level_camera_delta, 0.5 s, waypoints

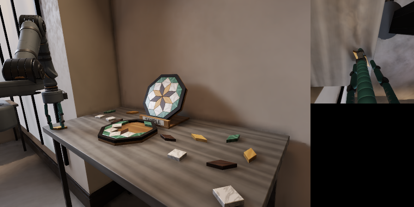R -575 291 942, 0 100 0, 8 0 -100, 56. Base. Camera 317, -1 21 98, 100 6 0

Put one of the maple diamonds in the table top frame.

R500502500501500501482
